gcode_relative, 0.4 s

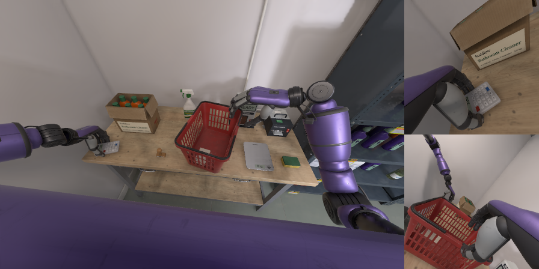R 701 -135 1187, 12 42 -90, 23 87 44, 72, tips 26 33 217, 37 131 220, 7 131 219, -22 132 213, -48 135 191. L 605 748 932, 3 -4 -100, -94 -35 -2, 94, tips 26 -22 218, 37 -142 220, 7 -142 219, -22 -141 213, -48 -139 191. Camera 116 10 1672, 68 8 -73, 11 -99 0

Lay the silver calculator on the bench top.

T1 G91 G1 X0.0 Y0.0 Z0.0 A0.0 B0.0 C0.0 S72.1
T2 G91 G1 X-0.4 Y-0.3 Z-5.1 A-0.1 B0.1 C0.0 S79.0
